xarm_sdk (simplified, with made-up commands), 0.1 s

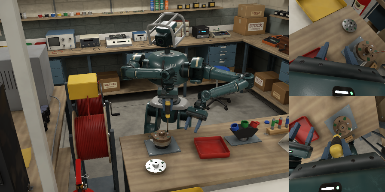R 457 111 256, 0 0 -100, 20 -98 0, 29. L 487 250 159, 67 -23 -71, -32 -95 0, 50. Base. Camera 1789 441 962, -86 -30 -42, -32 95 -3
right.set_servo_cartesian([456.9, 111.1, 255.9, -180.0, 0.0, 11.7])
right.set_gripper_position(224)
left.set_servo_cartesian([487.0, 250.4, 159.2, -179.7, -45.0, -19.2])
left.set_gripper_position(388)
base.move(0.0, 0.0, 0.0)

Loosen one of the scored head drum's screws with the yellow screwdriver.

right.set_servo_cartesian([456.8, 110.1, 255.8, -180.0, 0.0, -17.8])
right.set_gripper_position(0)
left.set_servo_cartesian([487.0, 250.4, 159.0, -179.7, -45.0, -19.1])
base.move(0.0, 0.1, 0.0)
